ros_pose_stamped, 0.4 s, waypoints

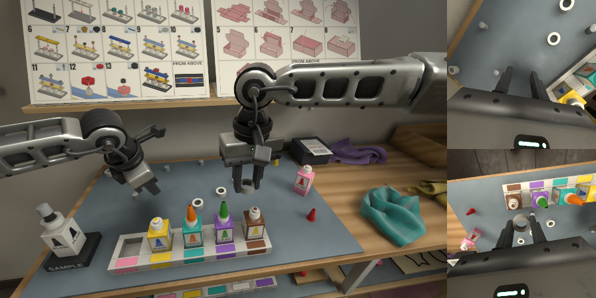R 417 -101 177, 1 0 -100, -12 99 0, 32. L 511 130 120, 36 -12 -93, -83 -50 -25, 37. Base. Camera 129 -12 452, 84 -11 -53, -13 -99 0
right_pose: {position: {x: 0.4173, y: -0.1005, z: 0.1772}, orientation: {x: -0.063, y: 0.998, z: 0.000, w: 0.004}}
right_gripper: {position: 0.0325}
left_pose: {position: {x: 0.5112, y: 0.1295, z: 0.1197}, orientation: {x: -0.847, y: 0.496, z: -0.189, w: 0.039}}
left_gripper: {position: 0.0373}
base: {forward: 0.0000, left: 0.0000, turn_left: 0.000}

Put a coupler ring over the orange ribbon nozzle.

right_pose: {position: {x: 0.4011, y: -0.0055, z: 0.2077}, orientation: {x: -0.421, y: 0.907, z: -0.001, w: 0.003}}
right_gripper: {position: 0.0265}
left_pose: {position: {x: 0.5604, y: 0.2068, z: 0.0724}, orientation: {x: -0.946, y: 0.282, z: -0.157, w: -0.032}}
left_gripper: {position: 0.0333}
base: {forward: -0.0001, left: 0.0000, turn_left: 0.000}
